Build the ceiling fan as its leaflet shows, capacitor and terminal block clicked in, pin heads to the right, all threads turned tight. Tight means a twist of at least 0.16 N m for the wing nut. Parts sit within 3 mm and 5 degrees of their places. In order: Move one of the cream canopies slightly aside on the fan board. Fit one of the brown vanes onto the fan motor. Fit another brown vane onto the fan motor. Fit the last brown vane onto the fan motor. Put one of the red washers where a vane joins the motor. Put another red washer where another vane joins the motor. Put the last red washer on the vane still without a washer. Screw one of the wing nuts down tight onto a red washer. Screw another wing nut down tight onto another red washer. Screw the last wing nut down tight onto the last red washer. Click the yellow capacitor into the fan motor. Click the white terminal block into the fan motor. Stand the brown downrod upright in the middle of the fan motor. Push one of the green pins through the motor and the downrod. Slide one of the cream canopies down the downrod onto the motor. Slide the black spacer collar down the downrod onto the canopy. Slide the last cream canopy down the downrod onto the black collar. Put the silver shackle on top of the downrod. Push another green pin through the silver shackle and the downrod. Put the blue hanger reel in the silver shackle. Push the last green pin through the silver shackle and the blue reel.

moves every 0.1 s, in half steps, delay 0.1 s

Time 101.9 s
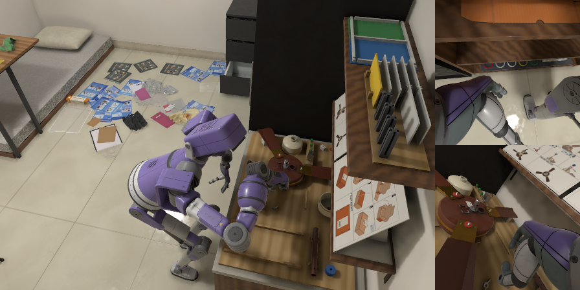C545 R565817493513599496593489536017t517525606i517569608m507543574r490540566e514792417 L490937591430560462434425503096t515512623i521394624m504394625r487393622e454840621

R493486437496496495500
R491486436496496495500
R492484432498496495500
R492484432498496495500e440496460
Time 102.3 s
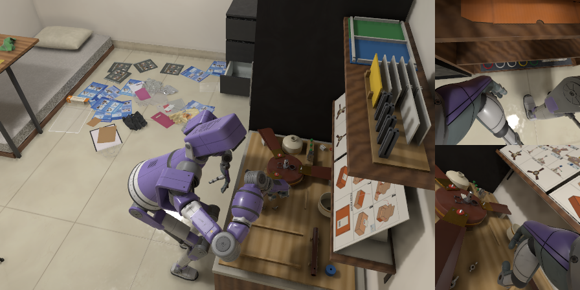C545 R563814479517598495591486539017t517525606i517569608m507543574r490540566e504793408 L491937591430561462434425503096t515512623i521394624m504394625r487393622e454840621

R492486434496496495500e442496464
R493486437496496495500e446496470
R494486440497496496500e445498472
R493486437498496495500
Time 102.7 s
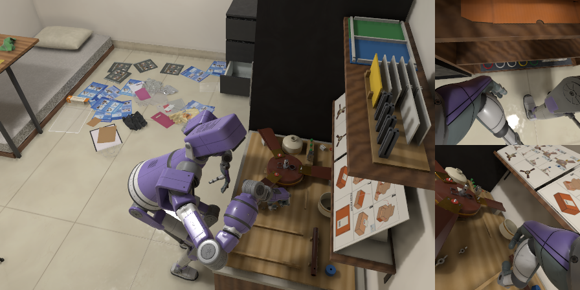C545 R562811464521598493589484542017t517525606i517569608m507543574r490540566e491792400 L491937591430561462434425503096t515512623i521394624m504394625r487393622e454840622

R493488437498496495500
R492486434498496495500
R493484430497496494500
R492484432496496495500
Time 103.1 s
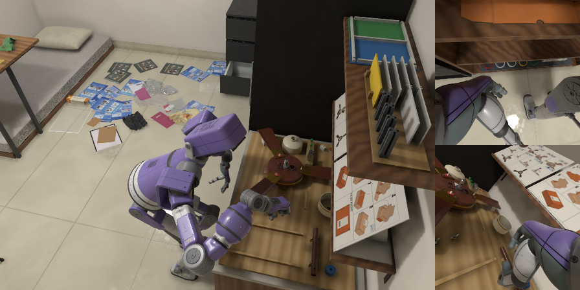C545 R561808450525596493587480545017t517525606i517569608m507543574r490540566e479793395 L491937591430561462434425503096t515512623i521394624m504394625r487393622e454840621

R492486434497496496500
R493486437498496495500
R493488437498496495500
R492486439497496494500
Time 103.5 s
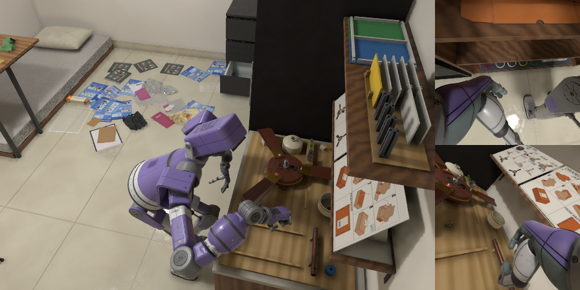C545 R560805436530595492585478548017t517525606i517569608m507543574r490540566e468793392 L491937591430561462434425503096t515512623i521394624m504394625r487393622e454840621

R491486436497496494500
R493484430498496495500
R492484427498496495500
R491486436498496495500
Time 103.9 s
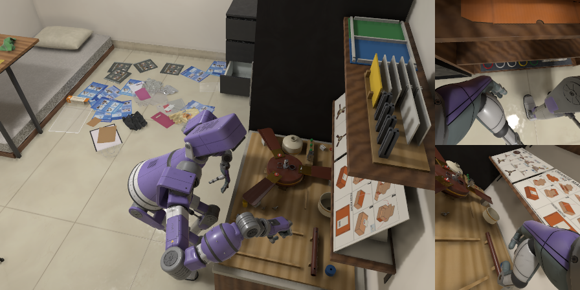C545 R558801422534594492582475551017t517525606i517569608m507543574r490540566e460792391 L490937591430561462434425503096t515512623i521394624m504394625r487393622e454840621

R494490453497498496500
R498496474
R500498491
hold
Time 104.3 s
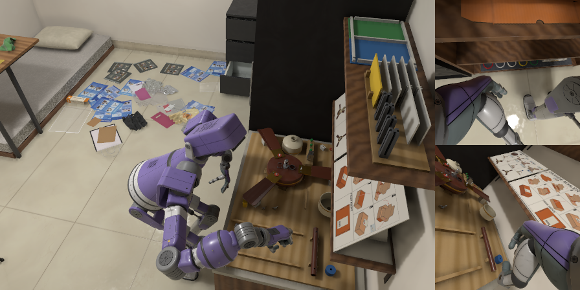C545 R557800413536593491581474553017t517525606i517569608m507543574r490540566e456792391 L490937591430561462434425503096t515512623i521394624m504394625r487393622e454840621

hold
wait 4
B500502501
B499505503
R501500503 B499510507
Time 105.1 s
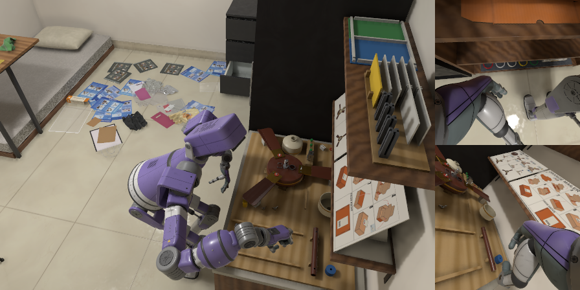C545 R558799413536593491581474553017t517525606i517569608m507543574r490540566e456792391 L490937591430561462434425503096t515512623i521394624m504394625r487393622e454840622

B498515511
B498520514
B497525517
B497529520
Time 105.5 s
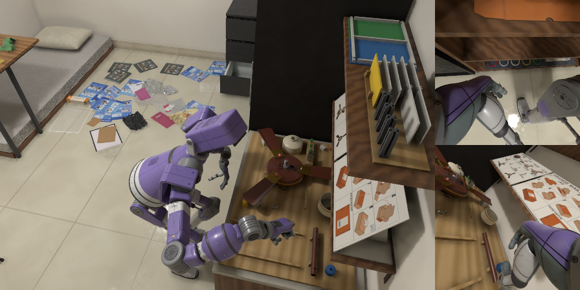C545 R561800423536593492579474555017t517525606i517569608m507543574r490540566e461792398 L489937598431561460434425501096t515512623i521394624m504394625r487393622e452840628

B496531522
B496533523
B496535525
B495537526
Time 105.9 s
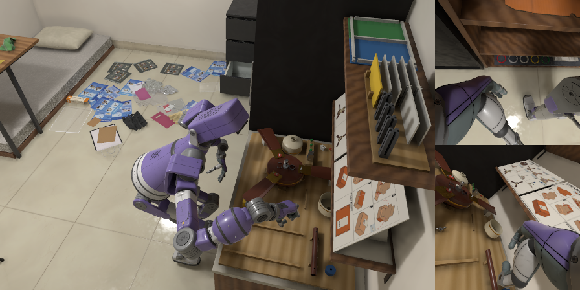C545 R569800444537593494575474560017t517525606i517569608m507543574r490540566e470792413 L485937615434561455434425496096t515512623i521394624m504394625r487393622e446840642

B495537525
B495536525
B496534524
B496531522
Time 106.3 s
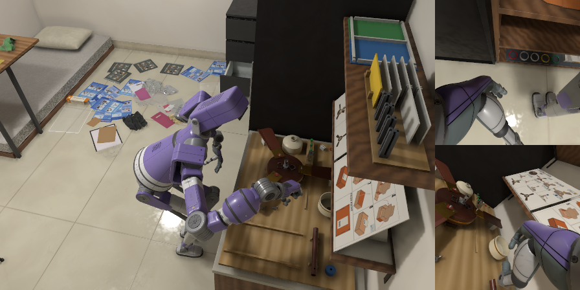C545 R576799470537593497571474566017t517525606i517569608m507543574r490540566e480792431 L479937634438561450434425491096t515512623i521394624m504394625r487393622e438840658

B497529521
B497525518
B498521514
B498516511
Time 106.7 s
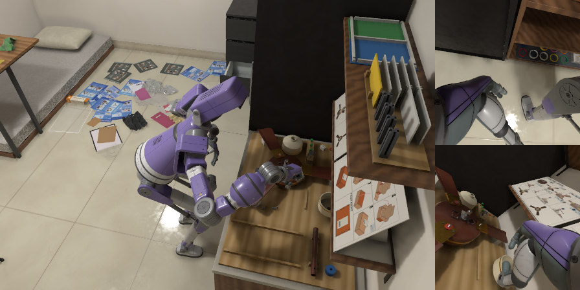C545 R580799492537593499566474570017t517525606i517569608m507543574r490540566e487792446 L474937649441560447435425487096t515512623i521394624m504394625r487393622e431840670

B499511508
B499506504
B500503502
B502505504
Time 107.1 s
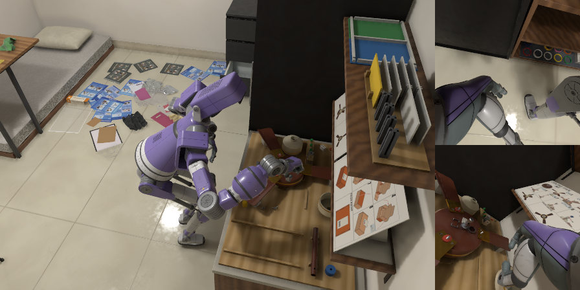C545 R581799500537593500565474572017t517525606i517569608m507543574r490540566e489792453 L471937655442560445435425486096t515512623i521394624m504394625r487393622e428840675

B504510508
B506517512
B507522515
B509526519
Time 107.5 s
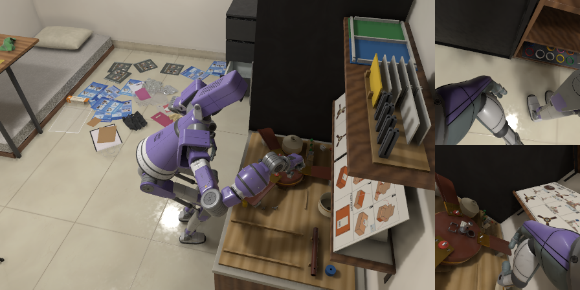C545 R584800507537593501563474573017t517525606i517569608m507543574r490540566e493792458 L471937659443561444436425484096t515512623i521394624m504394625r487393622e427840678

B510530522
B511533524
B511535526
B512536527
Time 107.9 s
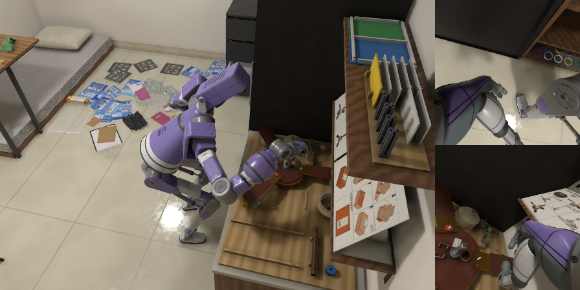C545 R592800529537593504558474577017t517525606i517569608m507543574r490540566e504792474 L469937673447561441437425480096t515512623i521394624m504394625r487393622e424840690

B512537527
B512537526
B511535525
B511531523
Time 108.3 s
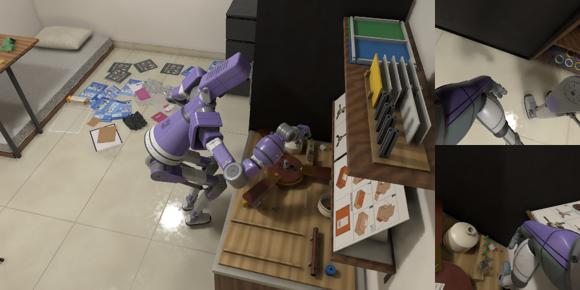C545 R600800557537593506552474581017t517525606i517569608m507543574r490540566e517792495 L465937691452561436439425475096t515512623i521394624m504394625r487393622e419840704

B510529522
B508525519
B506520515
B505515511
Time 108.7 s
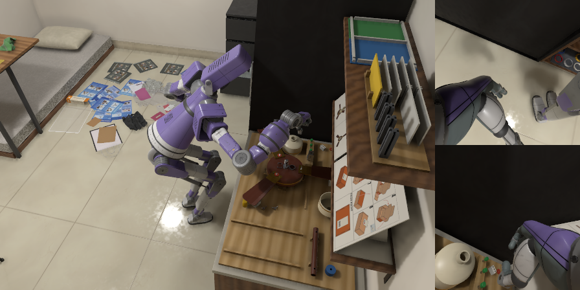C545 R605800581536593509546474585017t517525606i517569608m507543574r490540566e526792513 L461937706456560433440425471096t515512623i521394624m504394625r487393622e415840715

B504509507
B502504503
hold
hold
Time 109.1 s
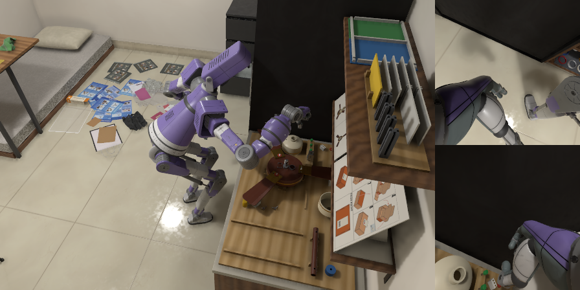C545 R606800589536593510544474586017t517525606i517569608m507543574r490540566e529792520 L460937711458560432441425470096t515512623i521394624m504394625r487393622e413840719

hold
hold
R502502476495504502500t500498500i500501500
R501502448490508501500
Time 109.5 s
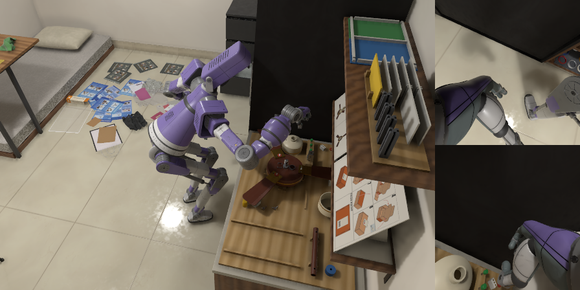C545 R606799589536593510544474586017t517525606i517569608m507543574r490540566e528792520 L460937710458561432441425470096t515512623i521394624m504394625r487393622e413840719

R497502421486512504500
R492502409481516506500
R483500431479520509500
R481504464479522509500
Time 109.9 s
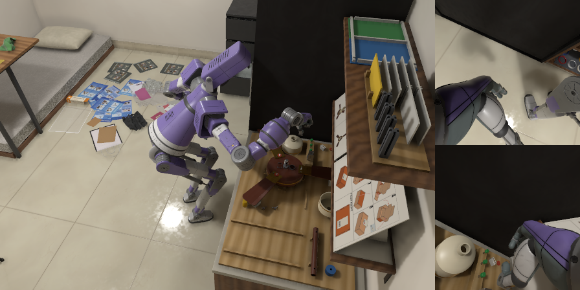C545 R605800573534594497552484584019t517523606i517570608m507543574r490540566e523791517 L460937710458561432441425470096t515512623i521394624m504394625r487393622e413840719

R503526504486518508500
R534550530495512509500
R562570536500508509500
R578582533501506507500
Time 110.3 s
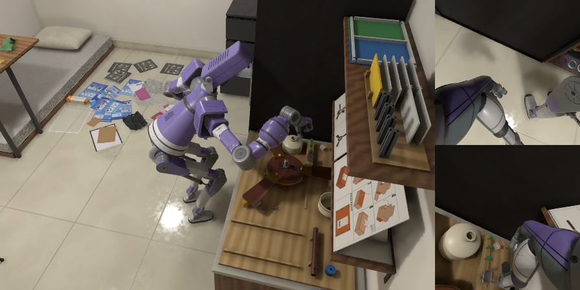C545 R606805571526595484563496577019t517523606i517570608m507543574r490540566e527792519 L460937710458561432441425470096t515512623i521394624m504394625r487393622e413840719

R582584524502504505500
R579580518502502505500e550524538
R567564511501502503500e539516533
R555552507502502501500
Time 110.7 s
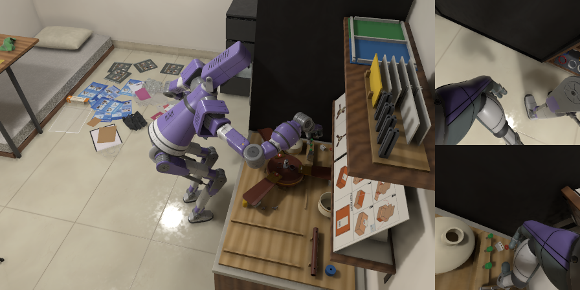C545 R622823577520597484566499575019t517523606i517570608m507543574r490540566e539797527 L460937710458561432441425470096t515512623i521394624m504394625r487393622e413840719

R557552504502502501500
R565558501501502503500
R570564501503502504500
R568562501
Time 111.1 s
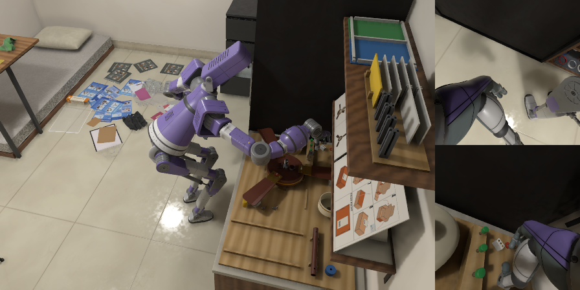C545 R635835578517597485567500574019t517523606i517570608m507543574r490540566e547801535 L460937710458561432441425470096t515512623i521394624m504394625r487393622e413840719

R556550498502502501500
R539534499
R521516500
hold
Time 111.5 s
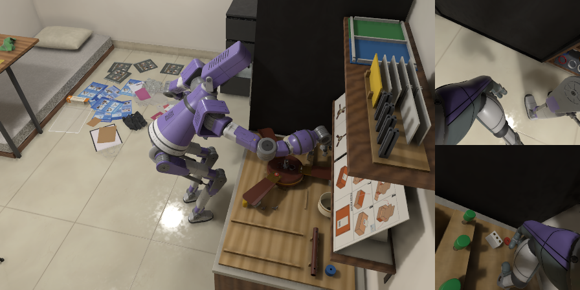C545 R647846578515598486568500573019t517523606i517570608m507543574r490540566e555805546 L460937710458561432441425470096t515512623i521394624m504394625r487393622e413840719

hold
hold
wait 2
R501500498
R502500496
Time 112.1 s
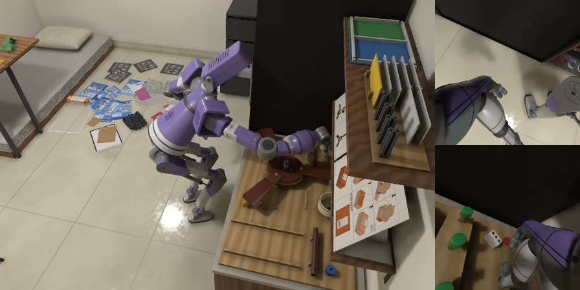C545 R648847578516598486568500573019t517523606i517570608m507543574r490540566e555805547 L460937710458561432441425470096t515512623i521394624m504394625r487393622e413840719

hold
hold
hold
R508502515
